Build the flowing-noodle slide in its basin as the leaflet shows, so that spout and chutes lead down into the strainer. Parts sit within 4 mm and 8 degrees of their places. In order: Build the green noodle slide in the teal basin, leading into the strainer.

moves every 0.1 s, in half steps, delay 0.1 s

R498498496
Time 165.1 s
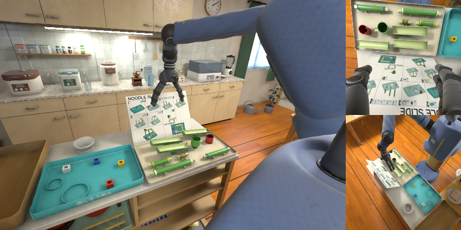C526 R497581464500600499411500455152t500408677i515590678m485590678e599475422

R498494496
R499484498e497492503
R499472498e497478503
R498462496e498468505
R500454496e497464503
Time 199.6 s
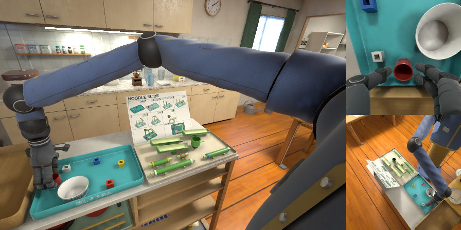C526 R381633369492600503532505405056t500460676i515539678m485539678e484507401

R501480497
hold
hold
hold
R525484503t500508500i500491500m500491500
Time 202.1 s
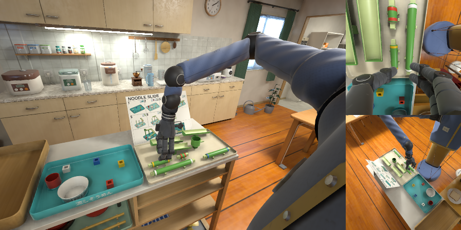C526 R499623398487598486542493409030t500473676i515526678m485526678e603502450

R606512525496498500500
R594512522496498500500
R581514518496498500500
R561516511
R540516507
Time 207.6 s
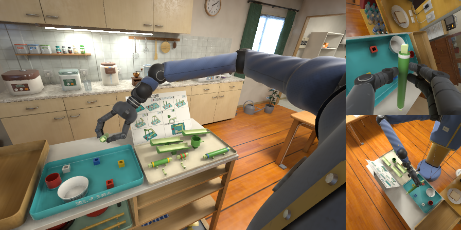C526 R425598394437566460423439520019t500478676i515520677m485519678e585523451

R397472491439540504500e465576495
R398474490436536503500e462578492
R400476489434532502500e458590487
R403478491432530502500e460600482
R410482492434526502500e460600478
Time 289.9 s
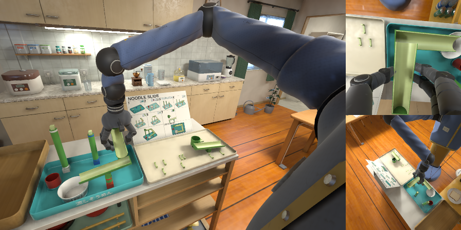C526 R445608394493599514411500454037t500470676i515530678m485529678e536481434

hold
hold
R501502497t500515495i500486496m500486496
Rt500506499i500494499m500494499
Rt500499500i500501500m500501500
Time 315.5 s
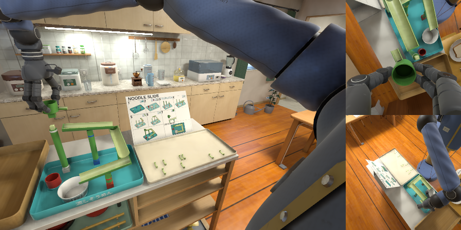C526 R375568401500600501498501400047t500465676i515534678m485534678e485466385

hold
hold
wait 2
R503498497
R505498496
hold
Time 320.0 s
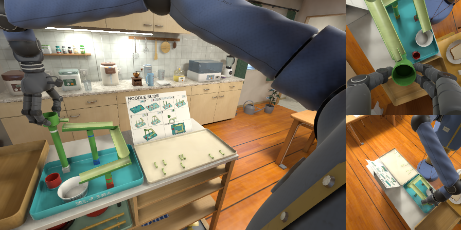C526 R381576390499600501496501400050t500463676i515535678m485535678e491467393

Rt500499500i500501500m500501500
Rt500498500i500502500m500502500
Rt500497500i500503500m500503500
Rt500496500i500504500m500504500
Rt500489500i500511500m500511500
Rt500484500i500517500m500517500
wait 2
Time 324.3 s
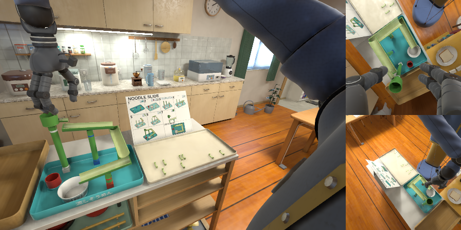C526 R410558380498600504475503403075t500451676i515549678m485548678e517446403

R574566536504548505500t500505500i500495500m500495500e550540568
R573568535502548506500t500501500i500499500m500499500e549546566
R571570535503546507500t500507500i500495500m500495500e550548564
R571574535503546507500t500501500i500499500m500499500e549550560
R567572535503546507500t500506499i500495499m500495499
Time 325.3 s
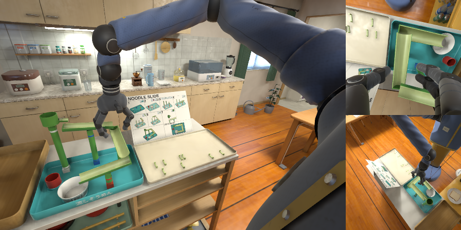C526 R442594398493599512416500446064t500456676i515543678m485542678e540467430

R504512500
R501506497
R501502497
R501500497
hold
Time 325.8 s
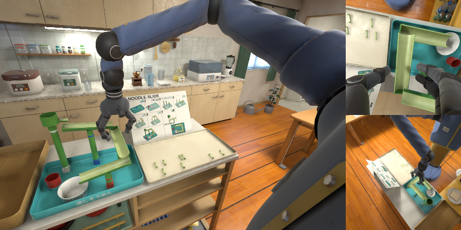C526 R443597398493599512416500446064t500456676i515543678m485543678e540469431

hold
hold
R498516496502504499500
R500536494502506499500
R500542494500504500500
R501536497
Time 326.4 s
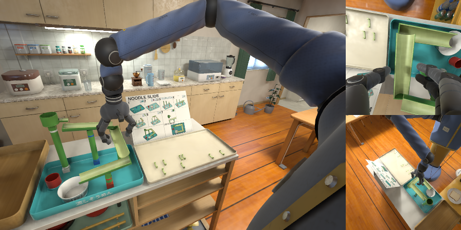C526 R443603398494599512414501449064t500456676i515543678m485543678e537473431

R501524497
R500514496e497510503
R500506496
hold
hold
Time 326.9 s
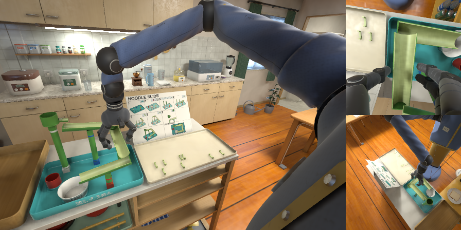C526 R443608398494599512414501449064t500456676i515543678m485543678e536475432

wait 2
Rt500504500i500496500m500496500
Rt500505500i500495500m500495500
Ri500495500
Rt500505500i500495500m500495500
Rt500505500i500495500m500495500
Rt500505500i500495500m500495500
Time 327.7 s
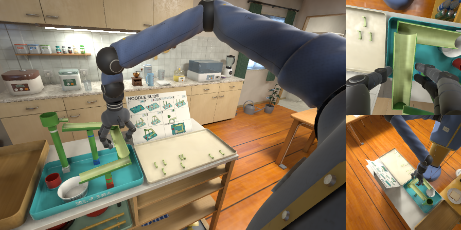C526 R443608398493599512414501449052t500462676i515537678m485537678e536475432

Rt500505500i500495500m500495500
Rt500505500i500495500m500495500
Rt500505500i500495500m500495500
Rt500499500i500495500m500495500
Rt500502499i500498499m500499499
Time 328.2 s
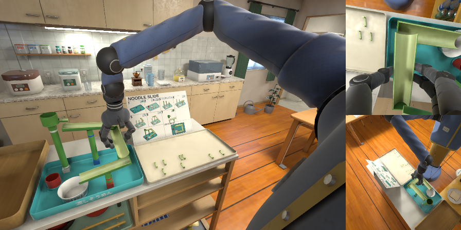C526 R443608398493599512414501449040t500468677i515530678m485531678e536475432

Rt500507498i500496499m500496499
Rt500513496i500494498m500494498
Rt500513497i500492498m500492498
Ri500491498
Rm500491498
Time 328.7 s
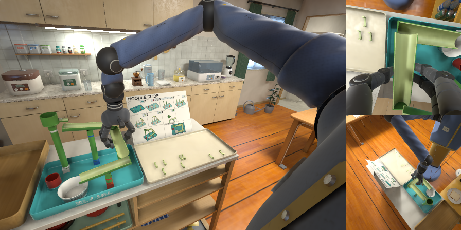C526 R443608398493599512414501449038t500470676i515530678m485530678e536475432

hold
hold
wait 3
R499496498501502502500
R499496498501506502500
R500498496500508500500
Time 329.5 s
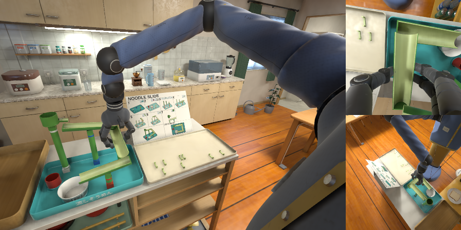C526 R443608398493599513413500451038t500470676i515530678m485530678e536475432

R500498496500508500500
R498496496500506500500
R498496496500506500500
hold
R501498497
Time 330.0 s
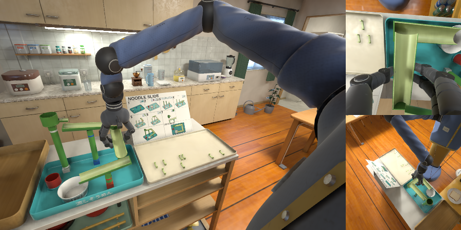C526 R443608398494599513410500456038t500470676i515530678m485530678e535476432

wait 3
Rt500506499i500495499m500496499
Rt500499500i500499500m500499500
Rt500499500i500502500m500502500
Rt500498500i500503500m500503500
Rt500497500i500504500m500504500
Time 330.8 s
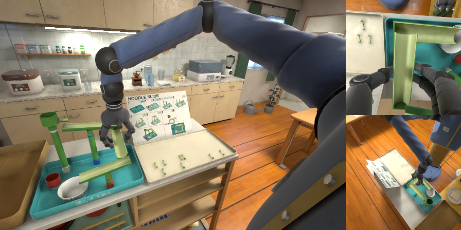C526 R443608398494599513410500456041t500468677i515531678m485531678e535476432

Rt500492500i500508500m500508500
Rt500484500i500515500m500515500
Rt500481500i500519500m500518500
Ri500514500
hold
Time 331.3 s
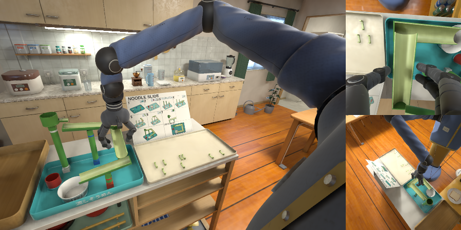C526 R443608398494599513410500456076t500450677i515548678m485548678e535476432

Rm500503500
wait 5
R501496497
hold
R500484496
R500464496
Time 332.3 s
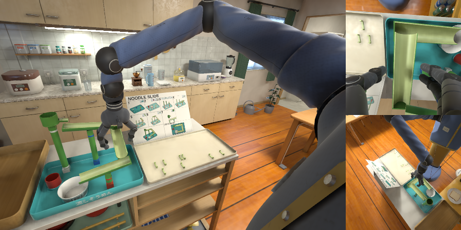C526 R443607398494599513410500456084t500446677i515552678m485552678e536475432

R500440496e512468493
R502420495e517454489
R512412488e526452489
R530416479e536456494
R543422473e542458496
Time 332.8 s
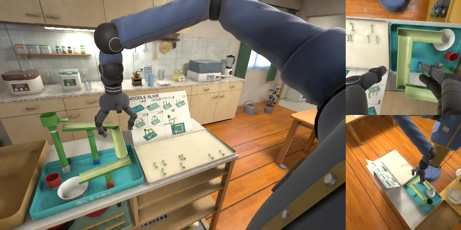C526 R446586396493599513410500456084t500446677i515552678m485552678e543463429

R549426471e543460495
R550432470e544448486
R544440471e541434474
R535450475e532448478
R525466481
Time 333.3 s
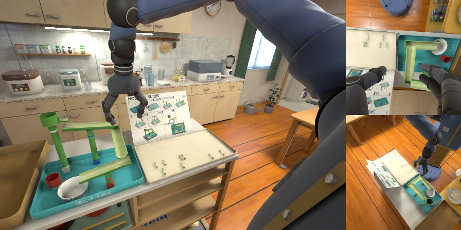C526 R459569389493599513410500456084t500446677i515552678m485553678e555447425

R513480490
R507490495
R502494495
hold
hold
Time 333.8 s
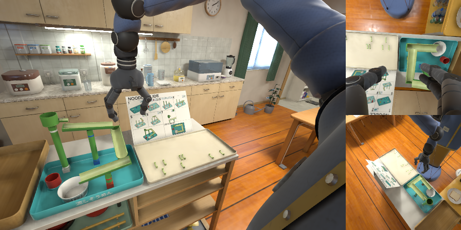C526 R461566388494599513410500456084t500446677i515552678m485553678e557445424

R500496496
hold
hold
R501498497
hold
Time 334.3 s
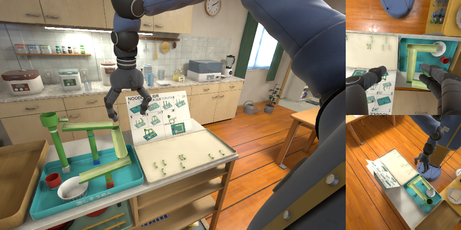C526 R461566388494599513410500456084t500446677i515552678m485553678e557445424

hold
hold
hold
hold
hold
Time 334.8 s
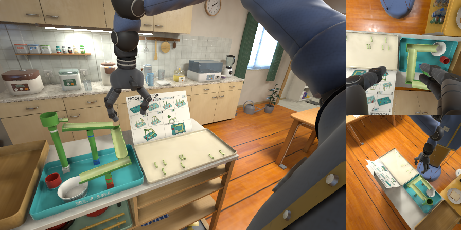C526 R461566388494599513410500456084t500446677i515552678m485553678e557445424

done
